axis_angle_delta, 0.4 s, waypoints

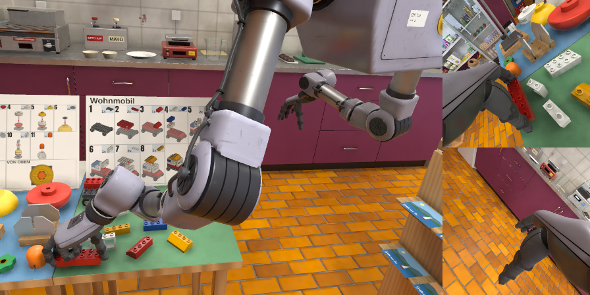R 491 -317 148, 0 0 -100, 100 0 0, 96, tips 15 -12 123, 26 105 124, 5 106 125, -16 106 122, -40 102 103. L 236 539 27, 0 0 -100, -37 -93 0, 92, tips 14 7 125, 25 -101 126, 5 -100 125, -12 -42 56, -28 -40 51. Base. Camera -393 585 597, 76 -49 -43, -52 -85 7

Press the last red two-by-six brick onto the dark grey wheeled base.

right position: 0.0 0.0 0.0
left position: 2.5 -1.2 4.9; rotation: 0.04 1.00 -0.08 0.1; gripper: 7.7; thumb: 0.4 -4.4 0.1; index: -0.1 2.1 0.3; middle: 0.0 2.3 -0.2; ring: 0.0 0.0 0.0; little: 0.0 0.0 0.0
